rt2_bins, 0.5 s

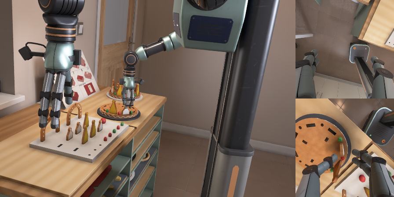R 289 -487 96, 1 2 -100, -43 90 2, 35, tips 0 -26 145, 12 26 147, -12 26 147. L 387 344 343, 0 0 -100, 0 -100 0, 126, tips 0 75 145, 12 -74 147, -12 -74 147. Base. Camera 207 964 573, -2 -96 -29, -100 -1 10

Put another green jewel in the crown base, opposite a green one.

0 129 178 169 126 129 61 183 128 128 128 128 128 128 128 128 128 128 128 128 128 128 128 0 128 128 128 128 128 128 128 128 128 128 128 128
